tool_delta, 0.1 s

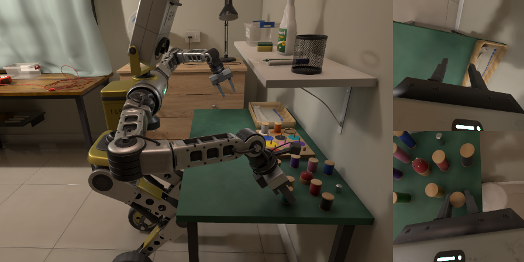R 240 462 570, 57 82 7, 12 0 -99, 29. L 158 382 1306, 42 91 -2, 90 -42 -6, 49. Base. Camera 1212, -1 42 91, 100 3 0

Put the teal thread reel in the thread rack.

R513497484499501500471 L500500500 B500500500
